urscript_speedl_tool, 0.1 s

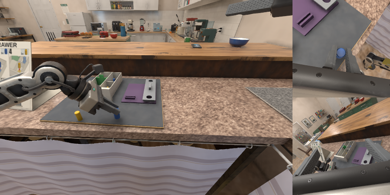R 143 -39 277, -60 12 79, 77 36 53, 110. L -115 275 322, 60 76 25, 38 0 -92, 21. Camera 343, 0 57 82, 100 0 0

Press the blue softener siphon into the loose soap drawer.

speedl(in_tool([0.000, 0.000, 0.000, 0.00, 0.00, 0.00]), a=5) # right
rq_move(0) # right
speedl(in_tool([0.049, -0.002, -0.057, 0.00, 0.00, 0.00]), a=5) # left
rq_move(255) # left
